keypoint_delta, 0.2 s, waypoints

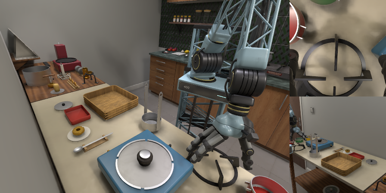R 290 431 352, -9 97 -24, -99 -7 10, 150, tips 0 -85 179, 30 112 166, 0 88 179, -30 113 166. Camera 534, 1 47 88, 100 -3 0

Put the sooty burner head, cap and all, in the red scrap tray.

R500500500504500500495499501t500493497i500511492m500503499r500511492
